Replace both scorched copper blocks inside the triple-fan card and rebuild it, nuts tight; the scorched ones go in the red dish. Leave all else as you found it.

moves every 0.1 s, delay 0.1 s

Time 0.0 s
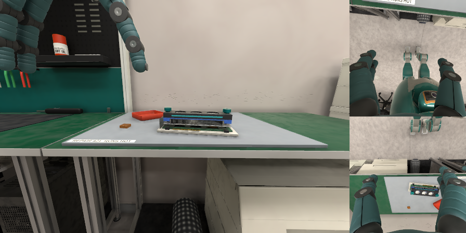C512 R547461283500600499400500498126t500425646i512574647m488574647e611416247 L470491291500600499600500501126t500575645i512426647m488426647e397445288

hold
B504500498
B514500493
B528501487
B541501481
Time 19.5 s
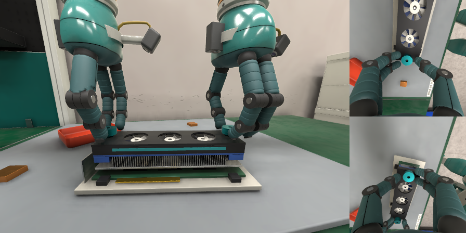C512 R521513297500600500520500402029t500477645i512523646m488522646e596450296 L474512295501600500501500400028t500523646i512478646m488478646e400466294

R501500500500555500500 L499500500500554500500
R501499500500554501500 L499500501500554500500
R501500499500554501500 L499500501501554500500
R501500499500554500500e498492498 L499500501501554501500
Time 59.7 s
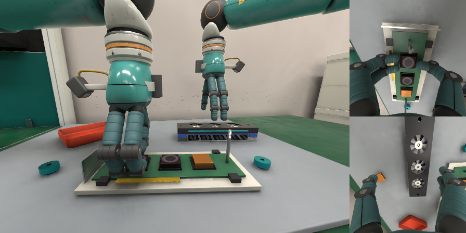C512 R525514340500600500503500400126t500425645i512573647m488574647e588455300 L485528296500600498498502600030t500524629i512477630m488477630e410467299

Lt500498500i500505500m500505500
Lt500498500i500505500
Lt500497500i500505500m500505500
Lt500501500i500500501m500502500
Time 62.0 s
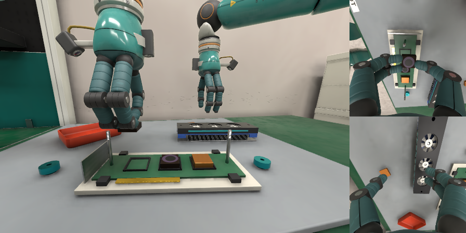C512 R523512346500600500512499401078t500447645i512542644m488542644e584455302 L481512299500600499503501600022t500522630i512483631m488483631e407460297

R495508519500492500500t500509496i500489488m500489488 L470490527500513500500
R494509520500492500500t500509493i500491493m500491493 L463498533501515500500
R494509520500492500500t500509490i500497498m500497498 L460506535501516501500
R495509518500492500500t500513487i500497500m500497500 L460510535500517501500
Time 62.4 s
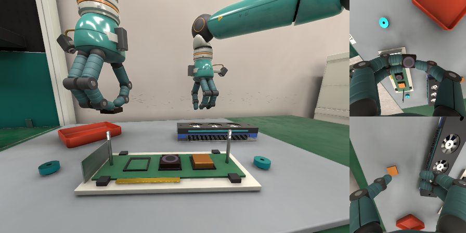C512 R520515354500600499524499403053t500459641i512529631m488529631e577458304 L467509312500600500523500597022t500522630i512483631m488483631e397459292

R496510516500493500500t500511490i500498500m500498500 L461513535500517500500
R496511514501494500500t500508496i500499500m500499500 L462515535501517500500e484506488
R497511511501495500500t500497504i500497499m500497499 L463515533501517501500e490504492
R498511509500496500500t500494504i500499500m500499500 L465514531501516501500e493504494
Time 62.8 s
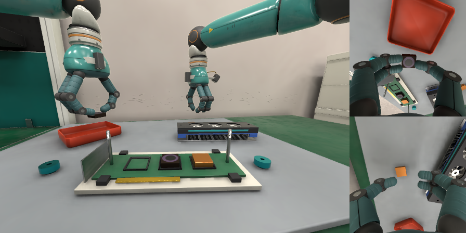C512 R518520361500600499534499406039t500471630i512527631m488527631e570460306 L450515327500600499547500588022t500522630i512483631m488483631e389462286

R498511507500497500500t500500498 L469514527500513500500
R498512505500498500500m500501500 L475514522500511500500
R499510503t500504496 L484512514501507500500
R500508502 L492509508501504501500
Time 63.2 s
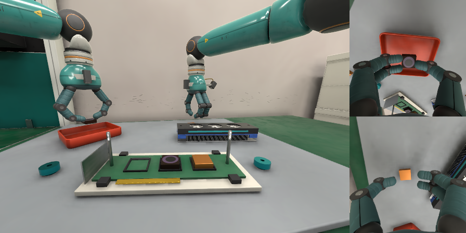C512 R517525364500600498538499407040t500469630i512526631m488526631e566464307 L438522338500600499562500578022t500522630i512483631m488483631e386465284

R500506500t500503500 L497506503
L500503501t500494496
R500501500t500502500 L500501500
hold
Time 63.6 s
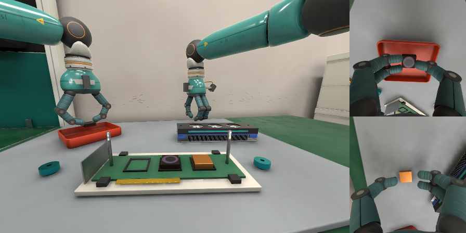C512 R517527364500600499538499407038t500472630i512526631m488527631e565465307 L437524340500600500564500577022t500522630i512482631m488483631e386466284

hold
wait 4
R498502500500499500500 L500504500
R495504500500498500500 L500508500
R495507500500498499500 L500512500
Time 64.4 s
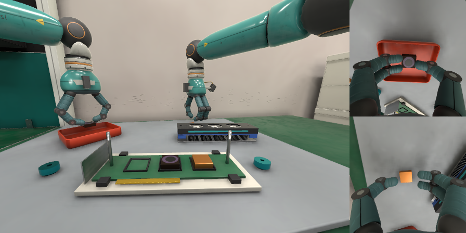C512 R517527364500600499538499408037t500473630i512526631m488527631e565465307 L436524340500600500564500577022t500522630i512482631m488483631e386466284

R497509501 L500513501500501499500
R499508501 L500510501
R500506500 L500506500500500500500
R500504500
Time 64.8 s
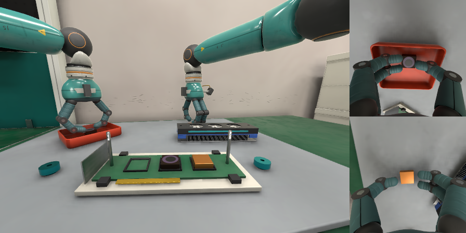C512 R516531364501600499540498408037t500473630i512526631m488527631e563467307 L437530340500600500565500576022t500522630i512482631m488483631e386469284

L500501500
hold
hold
Rt500504500i500496500m500496500 Lt500495498i500503499m500504499
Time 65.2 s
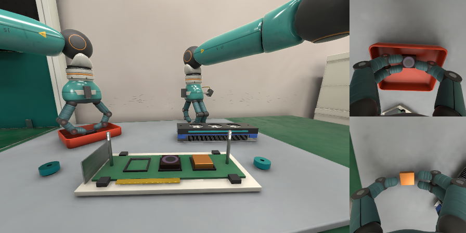C512 R516532364501600499540499408037t500473630i512526631m488527631e563468307 L436530340500600500564500577022t500522630i512482631m488483631e386469284

Ri500495500m500495500 Lt500498499i500501499m500501499
Rt500504500i500495500m500495500 Lt500501500i500499500m500499500
Rt500503500i500495500m500495500 Lt500502500i500498500m500498500
Rt500503500i500495500m500495500 L501495499t500504500i500496500m500496500
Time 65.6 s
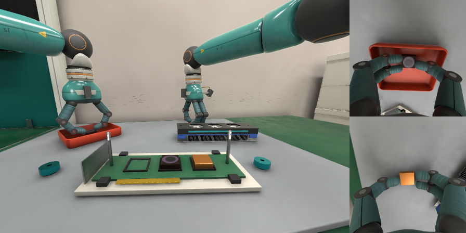C512 R516532364501600499540499408029t500476630i512522631m488522630e563468307 L436530340500600500564500577023t500522630i512482631m488482631e386469284

Ri500495500m500495500 L504490497500499500500t500507500i500491500m500491500
Rt500503500i500495500m500495500 L511487492500496500500t500505500
Rt500499500i500499500m500498500 L519487487500493500500i500495500m500495500
Rt500501498i500499499m500499499 L524488483500492500500t500500499m500498500
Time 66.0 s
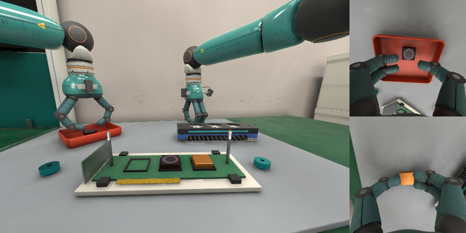C512 R516532364501600499540499408023t500478630i512518631m488518631e563468307 L440526337500600500561500579036t500528630i512475631m488475631e386467284

Rt500503497i500498498m500498498 L528488481500491500500t500499500
Rt500503498 L533487478499489500500
Rt500505499i500496499m500497499 L537486475499488500500
Rm500496499 L539486473499487499500
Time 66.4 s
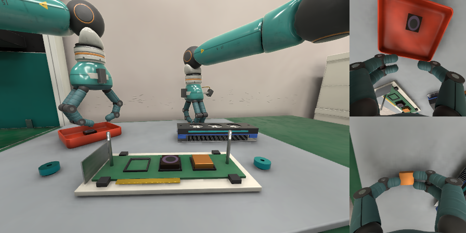C512 R516532364501600499540499408023t500478629i512518630m488518630e563468307 L453520328500600499548501588036t500527630i512474631m488474631e390466287

Rt500506498i500495499 L539487472499486499500e519491513
Ri500494498m500495498 L540488473499486500500
L540488473499487500500
L540490473499487500500
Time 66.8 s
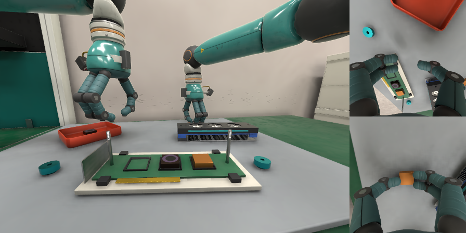C512 R516531364501600499540499408023t500478630i512517631m488518631e563467307 L470514316500600499530501595036t500527630i512474631m488474631e398462293

L540493472499487499500
L538497473500487499500
L535501476500488500500
L530507480499489500500
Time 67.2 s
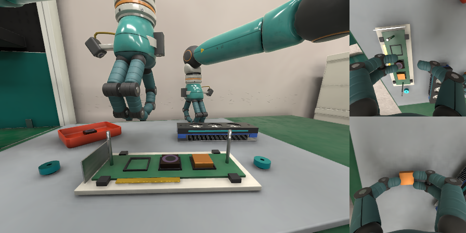C512 R516531364501600499540499408023t500478630i512517631m488518631e563467307 L487512304500600499511501599036t500527630i512474631m488474631e411460299

L524513484499491500500
L517519488499494500500
L512524492500496499500
L506521496500498499500
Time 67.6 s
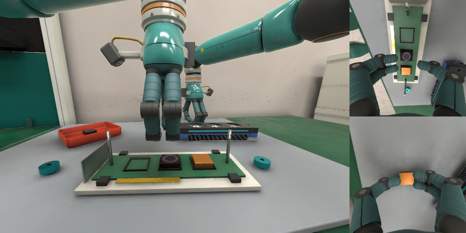C512 R516531364501600499540499408023t500478630i512517631m488518631e563467307 L497518297500600498499502600036t500527630i512474631m488474631e422463303

L502514498
L500507500
L500503500
hold
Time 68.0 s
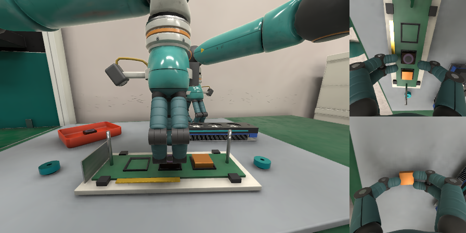C512 R516531364501600499540499408023t500478630i512517631m488518631e563467307 L498524296500600498498502600036t500527630i512474631m488474631e423467303

hold
hold
hold
L500500501
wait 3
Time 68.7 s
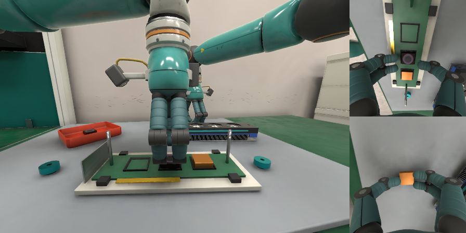C512 R516531364501600499540499408023t500478630i512517631m488518631e563467307 L498524296500600498498502600036t500527630i512474631m488474631e423467303

L500504500
L500507500
L501508499
L501507500
L500505500
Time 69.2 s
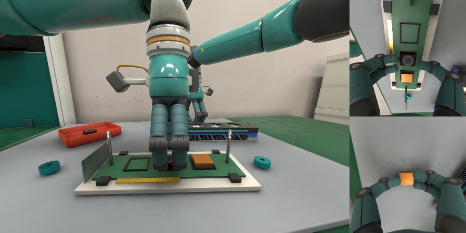C512 R516531364501600499540499408023t500478630i512517631m488518631e563467307 L498526296501600498498502600036t500527630i512474631m488474631e423468303

hold
L499501500
hold
hold
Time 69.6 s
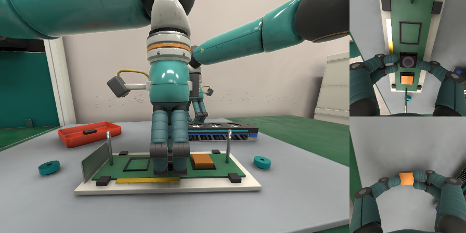C512 R516531364501600499540499408023t500478630i512517631m488518631e563467307 L498528296501600498498502600036t500527630i512474631m488474631e423469303

hold
Lt500495500i500505500m500505500
hold
Li500505500m500505500
Lt500497500i500505500m500505500
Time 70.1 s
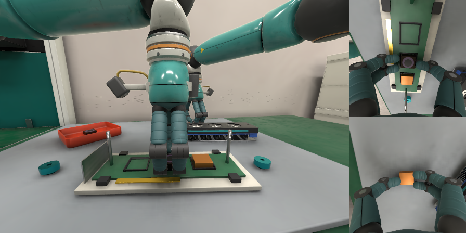C512 R516531364501600499540499408023t500478630i512517631m488518631e563467307 L498528296500600498498502600029t500523630i512478631m488477631e423469303

Li500505500m500505500
Lt500498500i500505500m500505500
Lt500497500i500505500m500505500
Lt500500499i500501499m500501499
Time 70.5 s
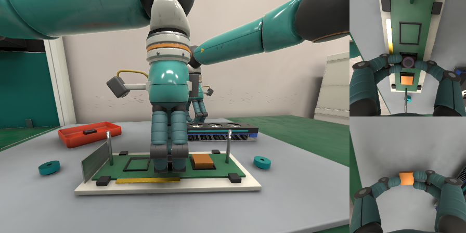C512 R516531364501600499540499408023t500478630i512517631m488518631e563467307 L498528296501600498498502600023t500522630i512482631m488482631e423469303

Lt500498497i500502498m500502498
hold
Lt500495498i500504499m500504499
Lm500504499
Li500505499m500505499
Lt500494498m500505498
R500500500
R500498500 L500499500i500505498
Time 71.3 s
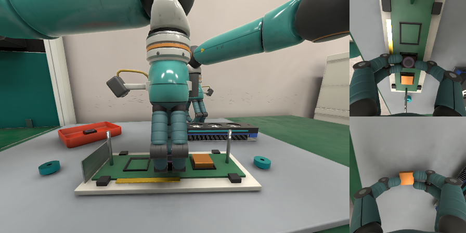C512 R516531364501600499540499408023t500478630i512517631m488518631e563467307 L498527296500600498498502600022t500522630i512482631m488482631e423469303

R500495500 L500497500
R499489499 L500494500
R499485496 L500491500
R497482489501501501500 L499486500e499488500
